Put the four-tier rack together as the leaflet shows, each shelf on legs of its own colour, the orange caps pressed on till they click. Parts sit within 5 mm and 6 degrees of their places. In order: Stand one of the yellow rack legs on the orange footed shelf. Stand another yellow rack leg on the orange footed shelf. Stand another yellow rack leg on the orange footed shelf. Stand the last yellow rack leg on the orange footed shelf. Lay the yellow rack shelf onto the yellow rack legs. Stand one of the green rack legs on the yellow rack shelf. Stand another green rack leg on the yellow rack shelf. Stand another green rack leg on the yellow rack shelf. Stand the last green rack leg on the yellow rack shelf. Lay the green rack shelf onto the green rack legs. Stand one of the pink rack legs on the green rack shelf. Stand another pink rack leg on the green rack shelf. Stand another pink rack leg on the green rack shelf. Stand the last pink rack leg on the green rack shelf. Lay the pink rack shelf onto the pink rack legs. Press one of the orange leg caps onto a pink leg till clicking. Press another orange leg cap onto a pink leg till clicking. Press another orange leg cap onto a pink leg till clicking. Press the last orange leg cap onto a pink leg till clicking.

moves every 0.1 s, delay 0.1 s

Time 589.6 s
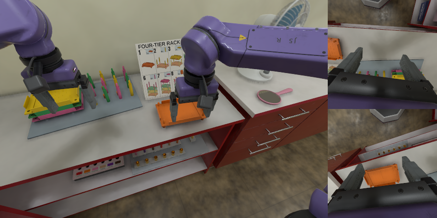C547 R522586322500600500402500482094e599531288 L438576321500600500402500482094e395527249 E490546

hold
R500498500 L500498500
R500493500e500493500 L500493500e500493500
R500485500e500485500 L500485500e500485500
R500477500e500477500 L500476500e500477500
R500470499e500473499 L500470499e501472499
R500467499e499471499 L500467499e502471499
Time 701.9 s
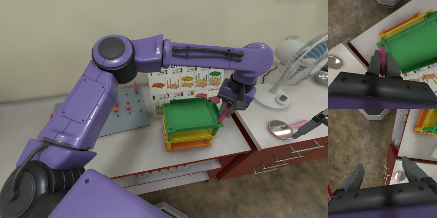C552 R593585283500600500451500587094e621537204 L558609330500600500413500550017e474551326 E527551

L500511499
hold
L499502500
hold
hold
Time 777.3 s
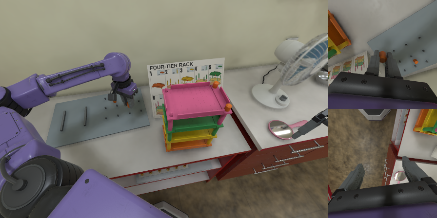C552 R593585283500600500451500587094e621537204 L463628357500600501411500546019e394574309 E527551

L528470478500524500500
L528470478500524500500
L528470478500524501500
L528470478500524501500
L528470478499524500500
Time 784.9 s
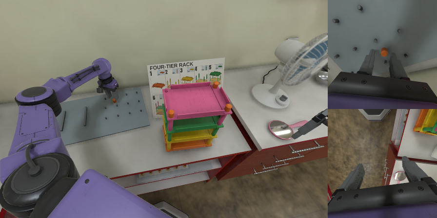C552 R593585283500600500451500587094e621537204 L424662401501600500404501527038e407585321 E527551

hold
hold
L501500500500500500500
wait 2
L500504500
L500510501
L500517501
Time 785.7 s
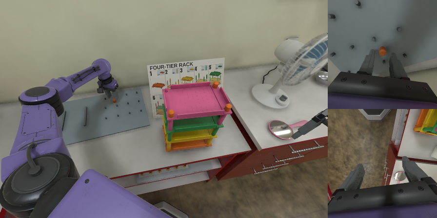C552 R593585283500600500451500587094e621537204 L424663402500600500403500526038e409586322 E527551

L500521501500500501500
L500519500
L500514500
L500508500500500500500
hold
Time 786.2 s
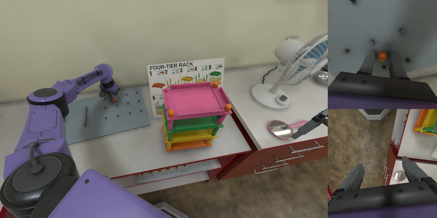C552 R593585283500600500451500587094e621537204 L424671402500600500403500526038e411589323 E527551

hold
L500500500500500500462
hold
hold
hold
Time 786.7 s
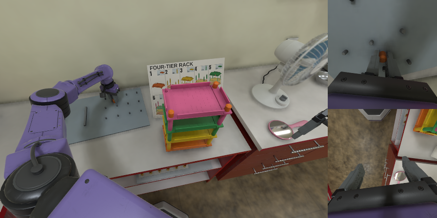C552 R593585283500600500451500587094e621537204 L424672402500600500403500526019e412589324 E527551

L500498499
L501491499
L503482498e492495497
L512469492e484490491
L523458486
L533452479
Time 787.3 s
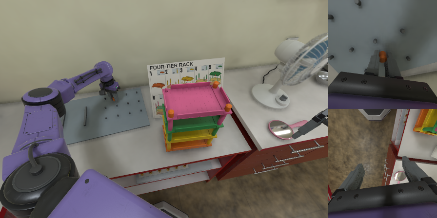C552 R593585283500600500451500587094e621537204 L426665400500600500403500526019e409587322 E527551

L541452475
L544454472
L546455471
L546455471
L546455471
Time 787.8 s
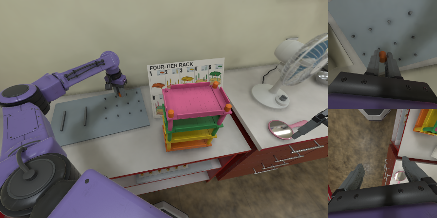C552 R593585283500600500451500587094e621537204 L443645390500600501403499526019e402580318 E527551

L546455470e503492501
L546455470
L546455471
L546455472
L547455471
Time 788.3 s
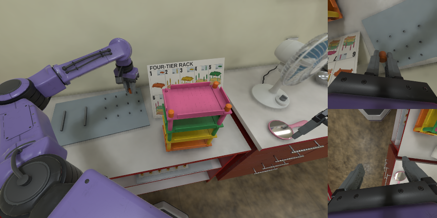C552 R593585283500600500451500587094e621537204 L462626378500600501403500526019e403576318 E527551

L547455471
L547455471e522484514
L547455471e526482515
L546455471e528479514
L546456471e529474512
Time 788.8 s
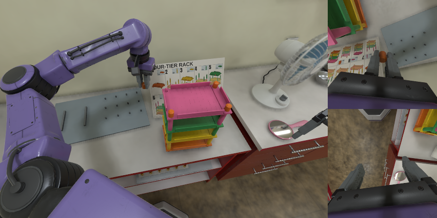C552 R593585283500600500451500587094e621537204 L480608367500600500403500526019e410569323 E527551

L547460470e532473511
L547466470e533476510
L540476475
L529485482
L517493490
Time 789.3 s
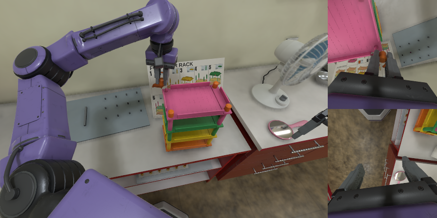C552 R593585283500600500451500587094e621537204 L500593355499600500403499526019e423559328 E527551

hold
hold
hold
hold
L500500499
L500503499
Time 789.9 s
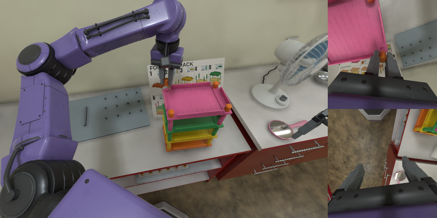C552 R593585283500600500451500587094e621537204 L504591353500600500403500526019e427557329 E527551

L499508500
L499514501
L499519501
L500521500
L500521500e497513502
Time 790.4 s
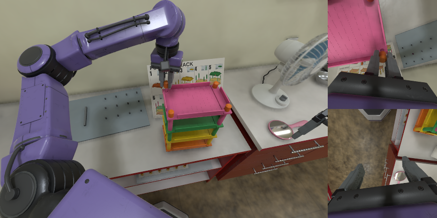C552 R593585283500600500451500587094e621537204 L504595353500600500403500526019e426558329 E527551

L500518500e498512502
L500515500e499511502
L500511500
hold
L500508501
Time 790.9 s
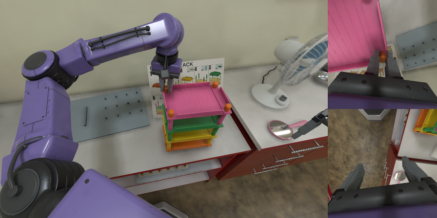C552 R593585283500600500451500587094e621537205 L504600353500600501403500526019e425562330 E527551

L500504501
L500499501
L500495501
L500493500
L500493500
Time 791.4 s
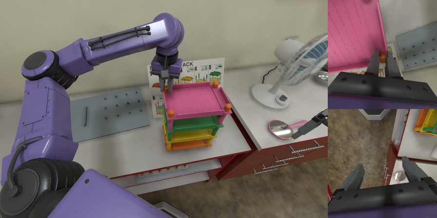C552 R593585283500600500451500587094e621537204 L504600352500600500403500526019e425562330 E527551

hold
hold
hold
hold
L500503500
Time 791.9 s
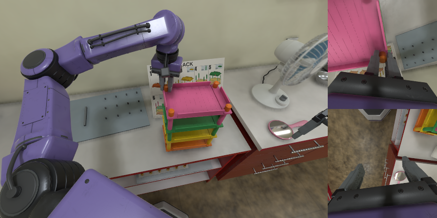C552 R593585283500600500451500587094e621537204 L504599353500600500403500526019e425561330 E527551

L499505500500500500519
L499505499
hold
L500501500
hold
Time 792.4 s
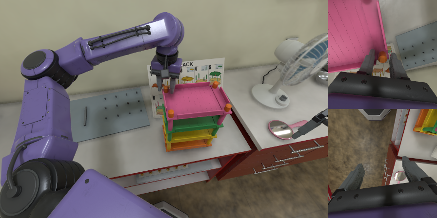C552 R593585283500600500451500587094e621537204 L504600352500600500403500526038e425561329 E527551

L500494500
L500486500
L500471500
L497460501e505482497
L487460507
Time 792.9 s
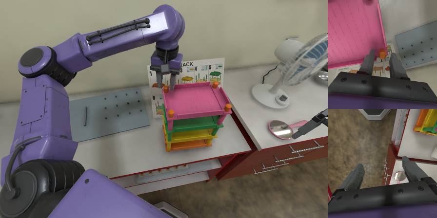C552 R593585283500600500451500587094e621537204 L504594353500600500403500526038e426559329 E527551

L474470515
L461488523
L454502527e473512492
L452511528
L455514527
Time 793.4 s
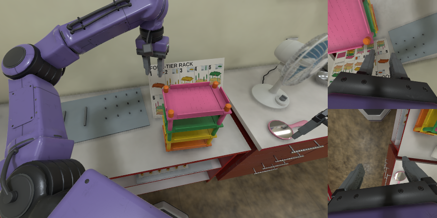C552 R593585283500600500451500587094e621537204 L491586360500600500403500526038e420556326 E527551

L464512521
L475509514
L487504507
hold
hold
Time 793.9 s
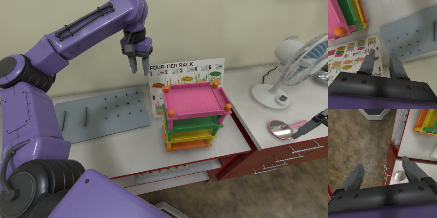C552 R593585283500600500451500587094e621537204 L478590367500600500403500526038e412561323 E527551

hold
L500500500
hold
hold
hold
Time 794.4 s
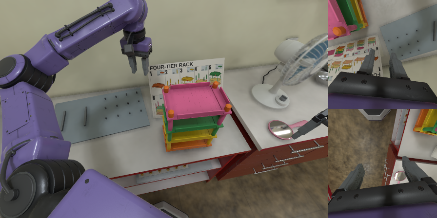C552 R593585283500600500451500587094e621537204 L478590368500600500403500526038e412561323 E527551

hold
hold
hold
hold
hold
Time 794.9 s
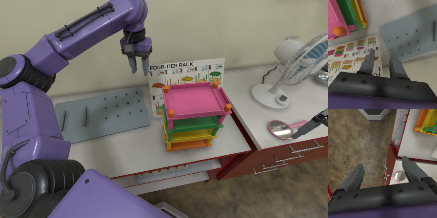C552 R593585283500600500451500587094e621537204 L478590368500600500403500526038e412561323 E527551

done
